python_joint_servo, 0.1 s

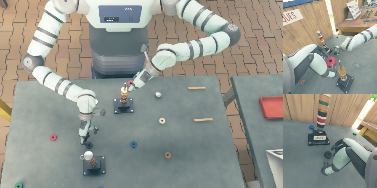R joints 55 44 -58 96 41 -83 141, 604 -152 37, 30 36 -88, 77 -64 0, 28, tips 13 11 91, 13 67 91, 5 37 62. L joints 92 65 -69 122 97 -54 77, 446 25 270, -23 -41 -88, -87 50 0, 17, tips 14 -19 91, 14 -58 92, 5 -38 53. Torso joints 212. Base. Camera 899 -54 1142, -42 13 -90, 9 99 10
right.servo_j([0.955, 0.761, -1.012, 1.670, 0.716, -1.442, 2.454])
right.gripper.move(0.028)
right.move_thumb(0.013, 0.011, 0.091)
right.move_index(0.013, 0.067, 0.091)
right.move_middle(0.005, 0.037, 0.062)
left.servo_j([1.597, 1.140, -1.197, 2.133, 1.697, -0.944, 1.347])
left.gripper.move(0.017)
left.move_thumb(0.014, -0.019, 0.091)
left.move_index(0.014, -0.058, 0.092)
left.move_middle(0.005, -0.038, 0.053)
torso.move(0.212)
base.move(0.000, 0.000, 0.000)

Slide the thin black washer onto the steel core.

right.servo_j([0.958, 0.758, -1.013, 1.647, 0.714, -1.419, 2.435])
right.move_index(0.013, 0.068, 0.091)
left.servo_j([1.600, 1.136, -1.198, 2.135, 1.692, -0.946, 1.357])
left.gripper.move(0.002)
left.move_thumb(0.014, -0.023, 0.089)
left.move_index(0.015, -0.051, 0.089)
